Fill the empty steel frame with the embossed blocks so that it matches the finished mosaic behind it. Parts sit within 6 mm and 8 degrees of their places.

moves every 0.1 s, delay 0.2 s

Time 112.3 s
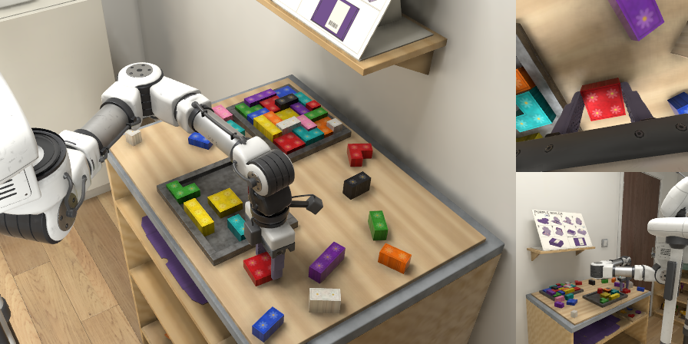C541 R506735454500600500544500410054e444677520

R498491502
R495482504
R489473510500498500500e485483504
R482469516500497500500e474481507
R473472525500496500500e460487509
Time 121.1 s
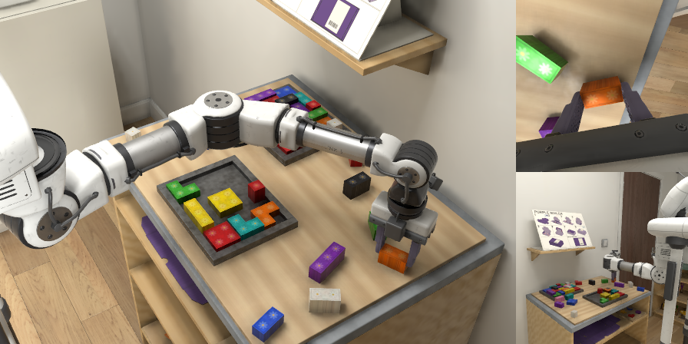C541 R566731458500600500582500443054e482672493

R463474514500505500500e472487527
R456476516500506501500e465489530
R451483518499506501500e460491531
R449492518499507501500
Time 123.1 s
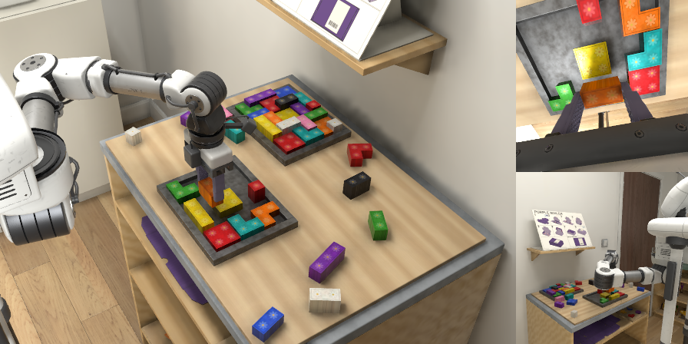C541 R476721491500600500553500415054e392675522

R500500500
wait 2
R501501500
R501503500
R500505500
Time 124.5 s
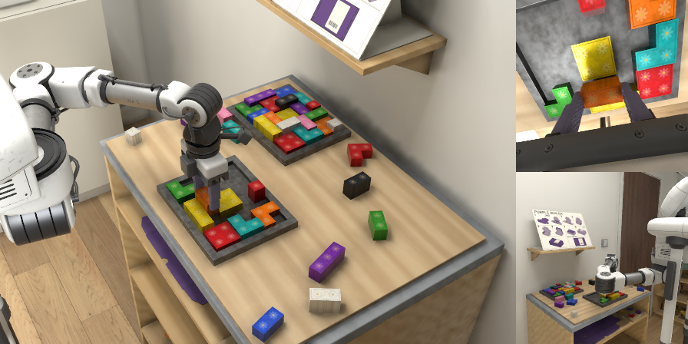C541 R475726491500600500553500415054e391678522

R500505500
R500505500
R500506500
R500506500e498500500
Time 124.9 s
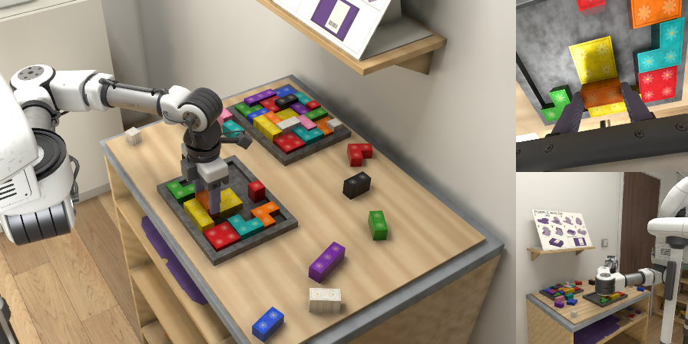C541 R475729491500600500553500415054e391680522

R500506500
hold
hold
hold
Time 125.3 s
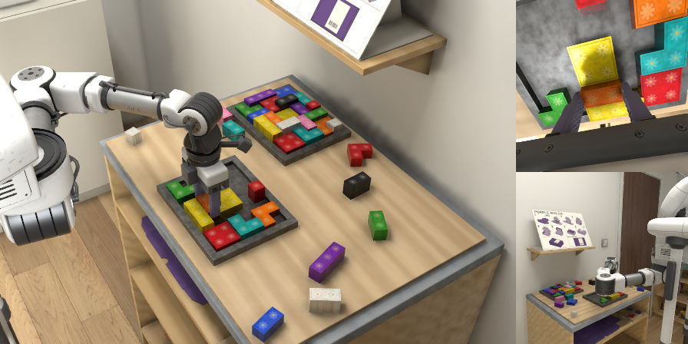C541 R475731491500600500552500415054e390680522

R500500500500500500510
R500500500500500500508
hold
hold
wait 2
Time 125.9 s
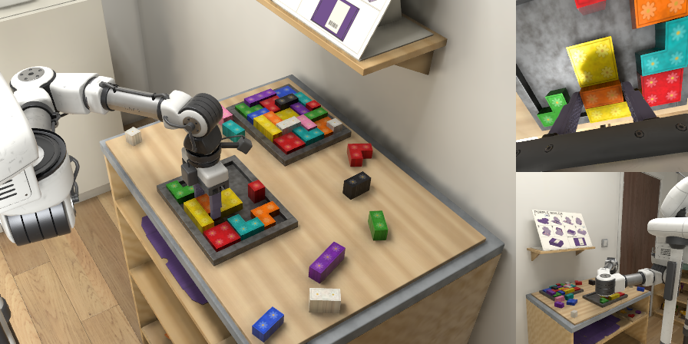C541 R475731491500600500553500415062e390680522

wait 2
R500492500
R502484499500499500500
R508478491500496500500
R517478482500492500507
R527484473500487500500
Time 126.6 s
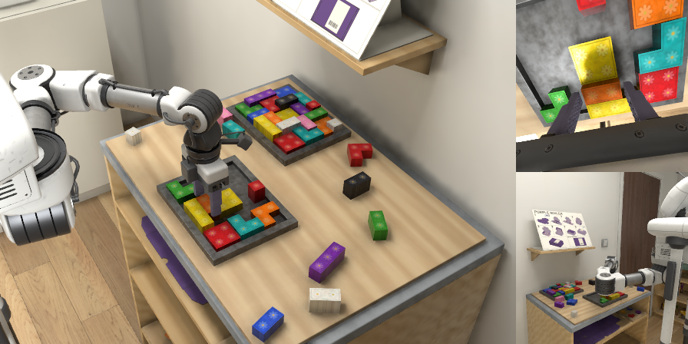C541 R475727491500600500554500416062e393677523

R533492466500484500500e553485506
R536497462500482500500e558485503
R537499462500482500500e560490499
R537499462499482500500e560492494
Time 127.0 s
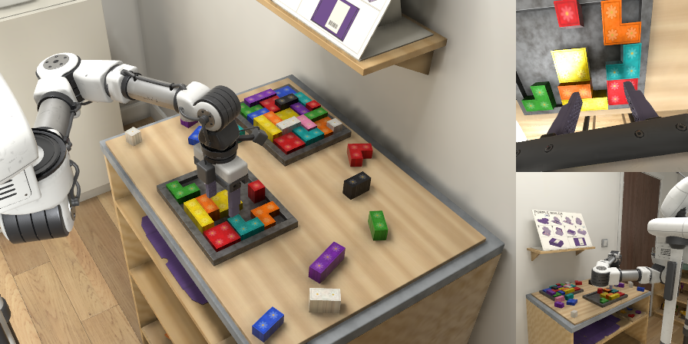C541 R487721478500600500569501428069e414671525

R537499462500482500500e558492491
R537500462500482499500e557492486
R537500461500482499500e555494483
R537499462500481499500e551494481
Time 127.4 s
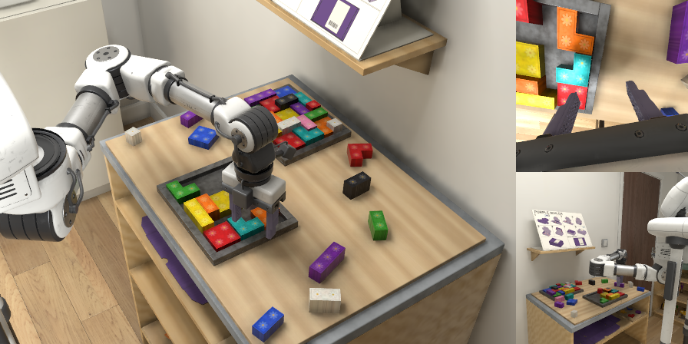C541 R503721462499600501586501448069e439668521

R537499462500482500500e550493477
R536500463499482500500e547494474
R534501464499483499500
R529504470500486499500
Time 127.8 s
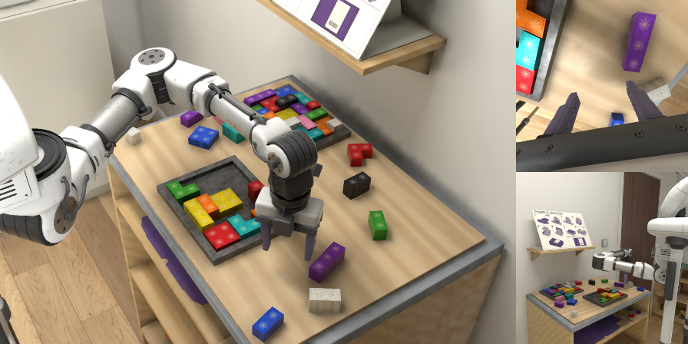C541 R518721446499600501596501473069e460665511

R523508476500489500500
R516510484500492500500
R509511491500495499500
R503507496
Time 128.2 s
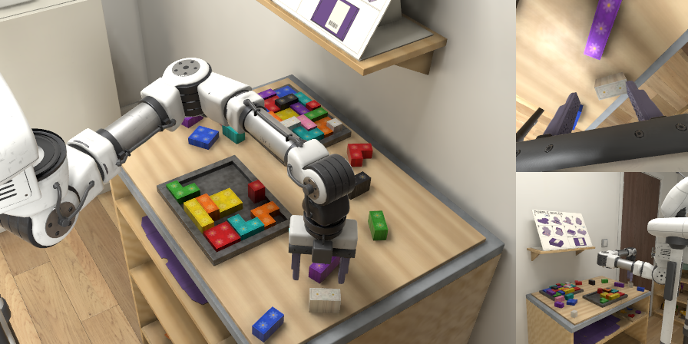C541 R530723434499600500600501493069e473666502

hold
hold
R500505500
R500511500e500502500
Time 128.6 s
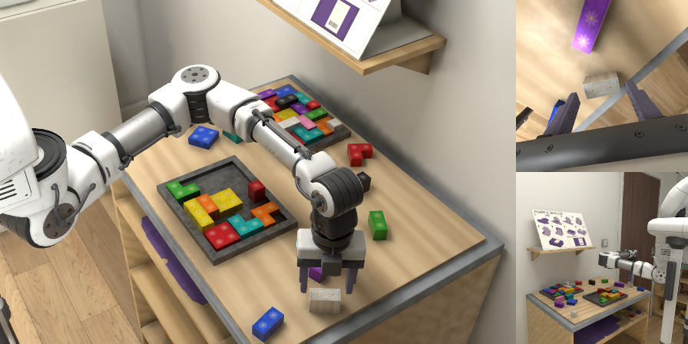C541 R531725432500600500600500495069e474667501

R500512500
R500508500
R500504500
R500502500
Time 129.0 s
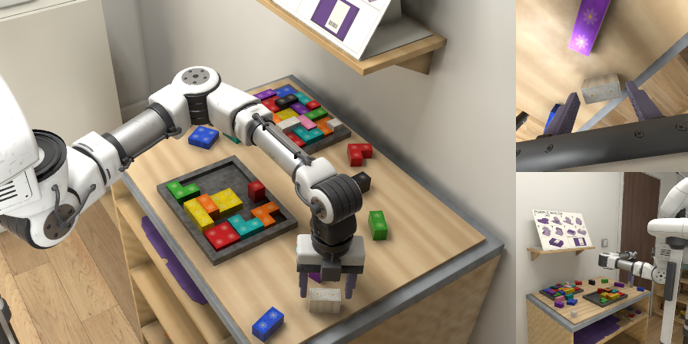C541 R531729432500600500600500495069e474669501

hold
R500500500500500500474
hold
hold
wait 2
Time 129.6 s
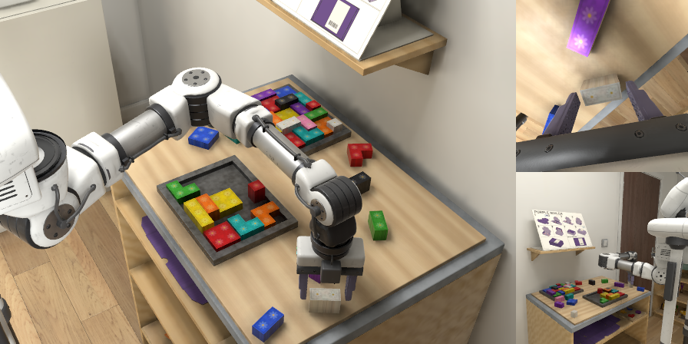C541 R531730432500600500600500495069e474669501

hold
hold
hold
R499492502
R496484505500499500500
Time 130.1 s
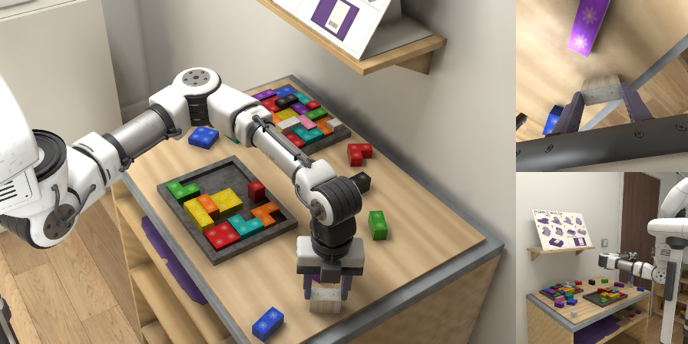C541 R531730432500600500600500495054e474669501

R491475510500497500500
R485471516500494500500
R478472524500491500500e472484519
R471478531500490501500e464486523
